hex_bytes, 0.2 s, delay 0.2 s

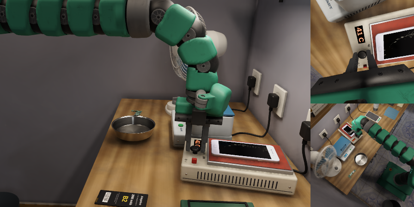R 111 335 613, 0 100 0, 99 0 -15, 26. Camera 405, 1 34 94, 100 -3 0

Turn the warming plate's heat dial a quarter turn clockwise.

7F98057FE8017FF829D24
